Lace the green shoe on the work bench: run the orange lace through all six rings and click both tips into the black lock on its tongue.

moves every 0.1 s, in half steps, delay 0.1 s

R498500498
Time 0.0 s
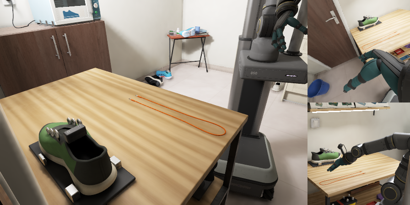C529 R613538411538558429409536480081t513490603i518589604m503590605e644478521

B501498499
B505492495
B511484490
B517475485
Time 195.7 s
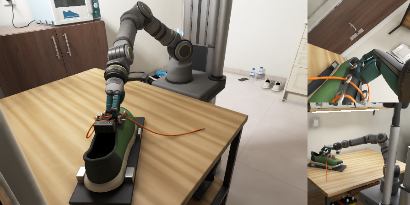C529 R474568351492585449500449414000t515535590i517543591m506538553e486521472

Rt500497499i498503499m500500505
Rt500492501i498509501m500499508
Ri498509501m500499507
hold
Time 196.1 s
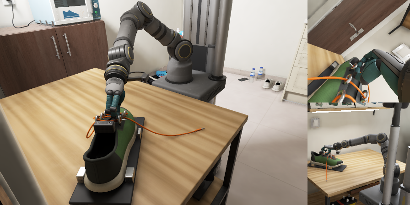C529 R474568351492585449501449414000t515531590i516548591m506537559e486521472

Rt500497500i499504501
Ri500501500
hold
R498494504t500499500
R501488508
R507480511502502504500
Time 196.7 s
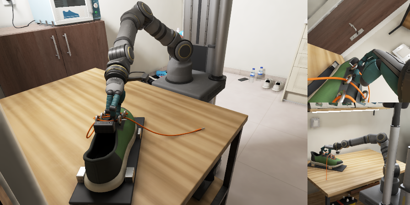C529 R474568351492585449501449414005t514527590i515552591m506536562e486521472

R513478513505502508500
R521482510509502509500
R521488506509500509500t500501500
R514494503507500507500
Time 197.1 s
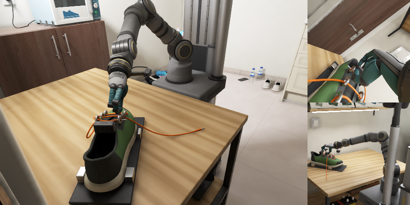C529 R476565353489586451502451413006t514526590i515552591m506536562e490516473

hold
hold
hold
R500504498504504498500
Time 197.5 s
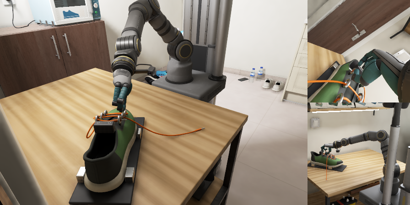C529 R478564353486587453503453412005t514527590i515552591m506536562e493513473

R501508494510508495500
R505514489513514491500
R505518487515516490500
R501518490511512493500
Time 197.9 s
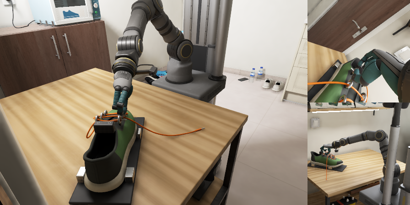C529 R479566352487590459497459409005t514527590i515552591m506536562e497512470

R497518492508508497500
R495514494
R496512496
R496506498
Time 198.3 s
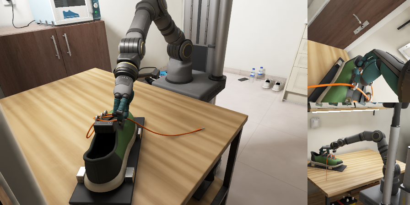C529 R479569351487592464491463408005t515527590i515552591m506536562e501512465

hold
Rt500499500m499500501
Rt499501500i500498500
Rt499504500i500495500
hold
Rt500504500i501495500
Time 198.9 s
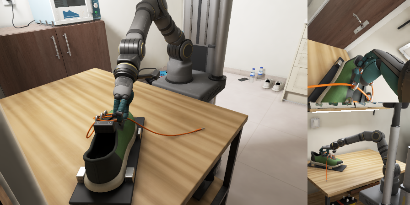C529 R479569350487592464491463408003t515528590i515551591m505536561e501513465

Rt500503500i501495500
Ri501495500
Rt499503500i500496500
Rt499503500
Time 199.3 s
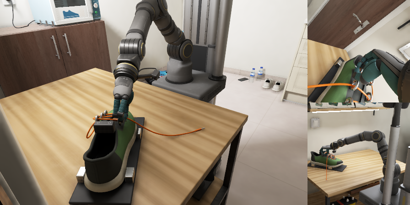C529 R479569350487592464491463408000t515532590i516545592m505536561e501513465

Rt500500499i500499499
Rt500502498i501496497m500500499
Rt500504497i501495496m501500497
Ri501494497
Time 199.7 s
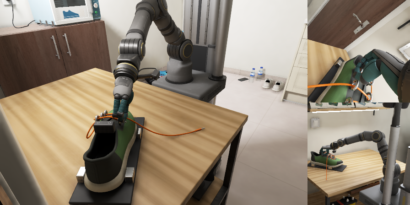C529 R479569350487592464491463408000t515532590i516544592m505536561e501513465

R498502500t500505498m500500497
Rm500500497
hold
hold
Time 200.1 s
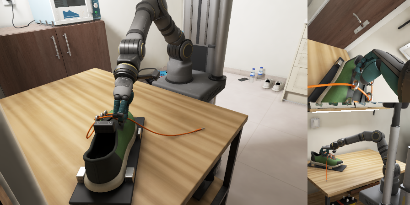C529 R479570350487592464491463408000t515532590i516543592m505536558e501513465

R502500498500496496500t501508495i502492495m500500497
R508500497499492492500t501509495i502491494
R516500496498486484500t501511494i502490493
R524498500500482480500m500501499
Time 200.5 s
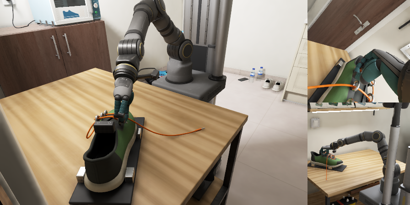C529 R480570350490593464493463407000t515532590i516543592m506536554e499514465

R530496499500482482500m500501499
R536496500501484488500
R546500501504488500500
R555504504507488509500
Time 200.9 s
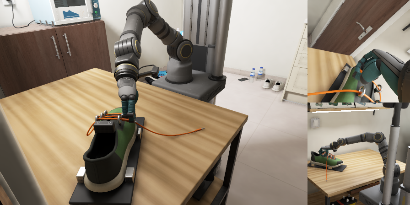C529 R486570350503593464499464407000t515533591i516543592m506537553e492518467

R571506509512488517500
R582510514514486521500
R596516518518488518500
R603520520520490516500t500509495i501491494
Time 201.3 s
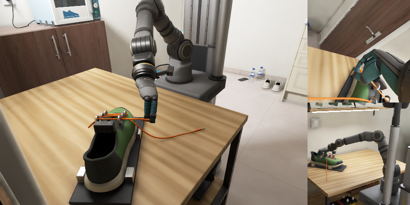C529 R498571352496596471510471405000t515533591i516543592m506537553e498514466

R605526521521494508500t500508496i501492495
R605530519520496498500t500506496i501494496m500501499
R604536517517500486500t500505497i500495497
R604540515516502478500
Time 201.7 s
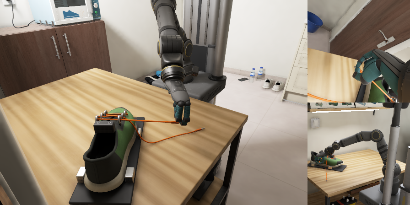C529 R517576356494598482514483402000t514532590i518543592m506538553e510509464

R600544514511502471500
R590546513509500467500t501505498i500495497
R567542511505500471500t502506497i501494496
R541536506502500480500t502508496i502493495
